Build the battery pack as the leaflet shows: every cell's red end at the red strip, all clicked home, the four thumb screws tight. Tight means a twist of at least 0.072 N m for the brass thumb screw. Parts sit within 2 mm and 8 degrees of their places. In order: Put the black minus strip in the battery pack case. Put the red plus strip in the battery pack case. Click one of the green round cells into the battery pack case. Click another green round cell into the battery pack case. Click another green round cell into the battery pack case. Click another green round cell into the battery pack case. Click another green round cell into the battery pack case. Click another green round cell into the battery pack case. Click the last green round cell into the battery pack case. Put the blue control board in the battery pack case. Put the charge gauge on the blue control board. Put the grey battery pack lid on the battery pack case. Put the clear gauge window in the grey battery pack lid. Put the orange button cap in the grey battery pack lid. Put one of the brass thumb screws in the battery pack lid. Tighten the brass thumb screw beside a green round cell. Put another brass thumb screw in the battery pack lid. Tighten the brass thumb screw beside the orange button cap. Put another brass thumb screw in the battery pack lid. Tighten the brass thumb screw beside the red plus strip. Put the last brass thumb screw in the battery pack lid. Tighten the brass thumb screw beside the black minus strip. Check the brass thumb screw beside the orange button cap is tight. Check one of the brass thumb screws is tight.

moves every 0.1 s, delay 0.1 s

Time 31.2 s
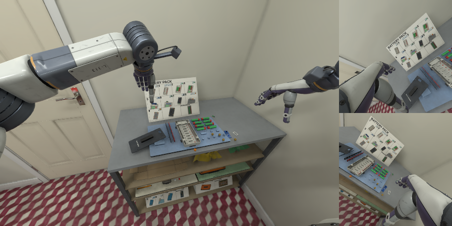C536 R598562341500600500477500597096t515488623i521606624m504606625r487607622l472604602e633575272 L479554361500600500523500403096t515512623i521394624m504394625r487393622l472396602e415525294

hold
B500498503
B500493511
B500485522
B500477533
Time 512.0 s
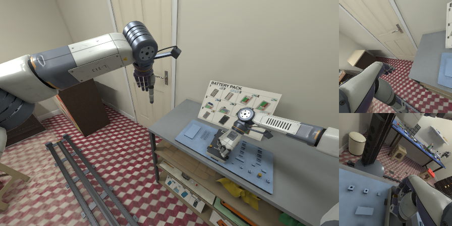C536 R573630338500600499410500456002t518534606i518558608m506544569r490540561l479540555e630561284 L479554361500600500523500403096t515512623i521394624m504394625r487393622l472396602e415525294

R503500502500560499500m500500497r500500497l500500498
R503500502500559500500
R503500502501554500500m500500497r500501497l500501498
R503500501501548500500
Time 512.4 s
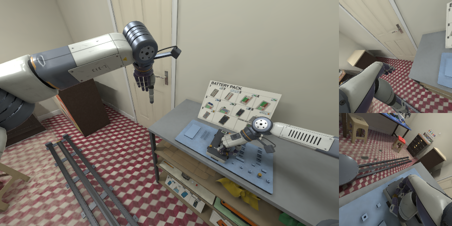C536 R574630339501600499405501531002t518534606i518559608m507544565r490540558l479541553e636558268 L479554361500600500523500403096t515512623i521394624m504394625r487393622l472396602e416525294

R503501501500543500500
R503501501500540500500m500501498r499501499l500500499e504498480 Le500500500
R502500501501538500500
R502500501501537500500
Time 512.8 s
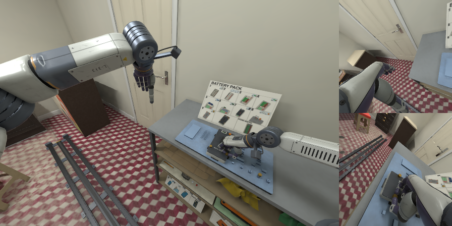C536 R574630339501600498436502576002t518534606i518558608m507545563r490542556l478542551e638556260 L479554361500600500523500403096t515512623i521394624m504394625r487393622l472396602e416525294

R502501500500537500500r500502499
R502501500500539500500
R502501500500540499500
R502500500500545499500
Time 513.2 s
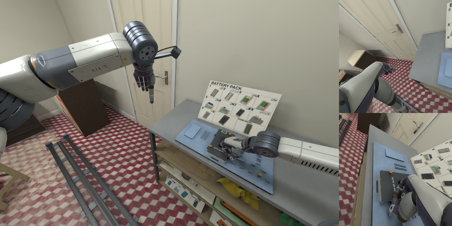C536 R575630338500600498481502598002t518534606i518558608m507545563r490543556l478542551e638556261 L479554361500600500523500403096t515512623i521394624m504394625r487393622l472396602e416525294

R502500500500550500500
R501500500500556500500
R501501500500559499500
R501501500500560499500e475511560
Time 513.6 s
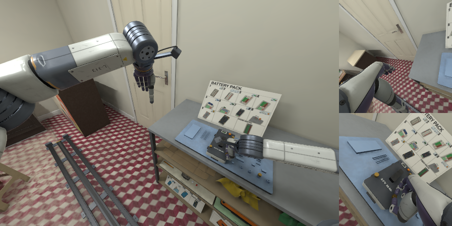C536 R575629338499600499550502586002t518533606i518557608m507545563r490543556l478542551e633560277 L479554361500600500523500403096t515512623i521394624m504394625r487393622l472396602e415525294

R500501500499560499500
R500501500499560499500
R500501500499561499500
R500501500499554499500
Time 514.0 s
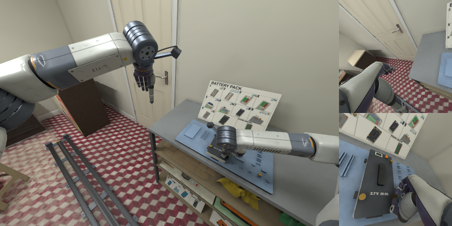C536 R575629338499600500597501524002t517533607i518557608m507545563r490543556l478542551e623564296 L479554361500600500523500403096t515512623i521394624m504394625r487393622l472396602e416525294

R500501501499546500500e481503523
R500501501499529500500
R501501501499514500500
Rt503507496i501496497
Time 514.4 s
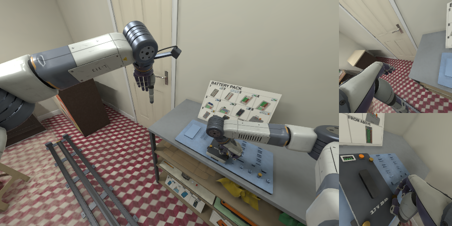C536 R574629337500600500598499480002t516533607i518557608m507545563r490543556l478542551e617565302 L479554361500600500523500403096t515512623i521394624m504394625r487393622l472396602e416525294

R501501501499501501500
hold
hold
R501500501t501504498i500497499
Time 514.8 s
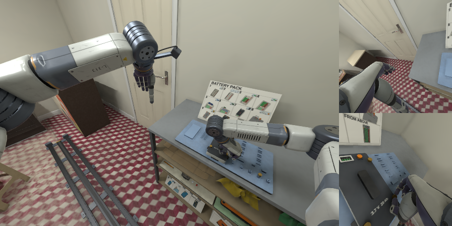C536 R574629337500600499598500480002t517533606i519557608m507545563r490543556l478542551e617565302 L479554361500600500523500403096t515512623i521394624m504394625r487393622l472396602e416525294

R501499501499498501500t500501500i500499500
R502499501499486501500t500498500i500502500
R502500501499472502500t500496500i500504499
R502501501500456502500t500496501e516491480
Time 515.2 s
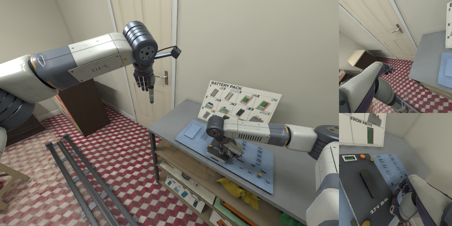C536 R575629337500600499600500497005t516531607i518559607m507545563r490543556l478542551e619565300 L479554361500600500523500403096t515512623i521394624m504394625r487393622l472396602e415525294

R501500501500447501500t500498500
R500500500500441501500i500501501
R500500500500440501500t500500499
R500500500500439501500t500501499i499501500m500499503r500499502l500499501
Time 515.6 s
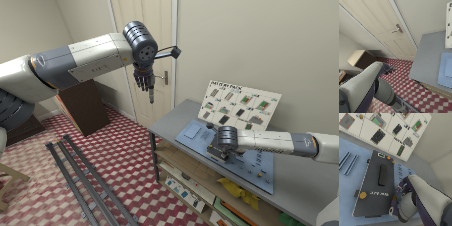C536 R575629338500600498576501565009t516529607i518562608m507545563r490543556l478542551e628561286 L479554361500600500523500403096t515512623i521394624m504394625r487393622l472396602e415525294

R500500501500439501500t501501500m500499507r500496504l501497503
R499500501500441501500i500501500m500498507r500499505l501498505
R499500501501443502500t501501500m500499507r500499503
R499500501501448502500m500500505r500501504l500500502
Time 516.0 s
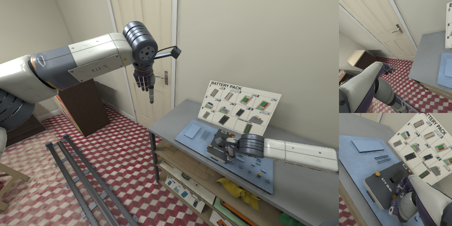C536 R575629338501600498507502600007t517530607i518563608m507543570r490541561l479539555e636558266 L479554361500600500523500403096t515512623i521394624m504394625r487393622l472396602e415526294

R500499501501455502500r500501503l500500502
R499499501500459502500r500501503
R499499501500462502500m500500501r500500502l500500502
R499499502501463502500
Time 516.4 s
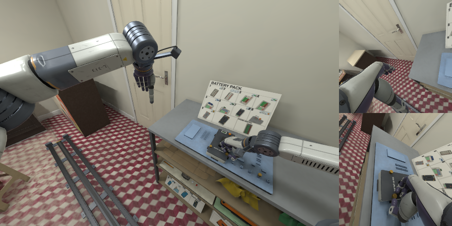C536 R574629338501600498452503587007t517531606i518563608m507543574r490542564l478539558e638555259 L479554361500600500523500403096t515512623i521394624m504394625r487393622l472396602e415525294

R500499502501464501500r500499501l501500502
R500500501500462501500r500499501
R499500501500460501500
R498499501500458501500r500499501
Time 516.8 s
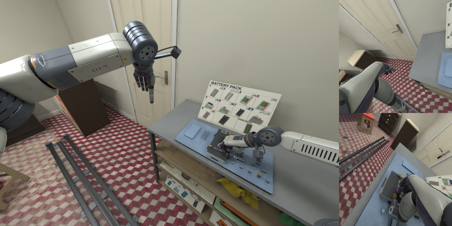C536 R575629339501600498416502554007t517531606i518563608m507543574r490541565l479539559e637556263 L479554361500600500523500403096t515512623i521394624m504394625r487393622l472396602e415525294

R497499500501453501500
R498500500500446501500
R498500500500441501500
R498501499500439501500e480510550
